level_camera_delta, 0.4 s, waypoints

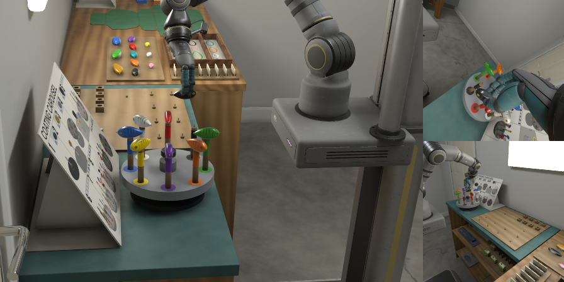R -39 565 1490, -2 100 2, 24 2 -97, 11, tips 14 26 104, 20 50 105, 5 50 105. Base. Camera 785, 2 43 90, 100 -5 0

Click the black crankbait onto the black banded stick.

R515502464501458499489t501506498i500496499m500498499 B500501500
